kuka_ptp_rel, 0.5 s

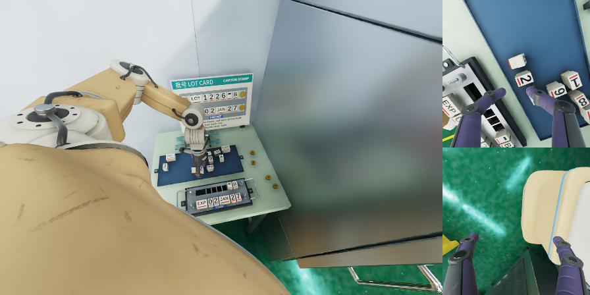R joints 9 20 -124 44 4 -22 30, -3 -303 597, 0 0 -100, 0 100 0, 126, tips 0 -74 146, 0 74 147. L joints 75 59 -112 111 -59 -19 -11, 277 372 909, 0 0 -100, 86 51 0, 35, tips 0 26 146, 0 -26 146. Torso joints 658. Base. Head 43 50. Camera 69 54 1523, 46 44 -77, 68 -73 0

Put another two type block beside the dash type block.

L: PTP_REL {A1 -1.70, A2 1.66, A3 2.06, A4 -3.79, A5 0.61, A6 1.92, A7 11.34}
L: GRIP(35.1)
